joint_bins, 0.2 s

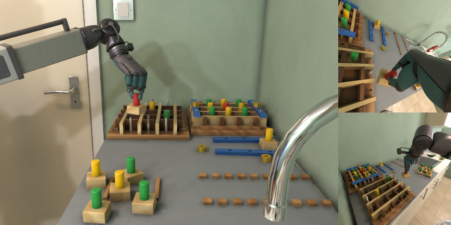R joints -20 104 182 -36 -92 69, 728 137 1087, -1 -1 -100, 59 -81 0, 2, tips 16 31 121, 16 62 122, 7 33 70, -8 29 64, -17 31 56. Torso joints 629. Base. Camera 555 -880 1338, 26 92 -29, 96 -27 1

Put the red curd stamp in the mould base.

120 126 147 131 140 116 1 128 128 128 128 128 128 128 128 128 128 128 128 128 128 128 128 128 128 128
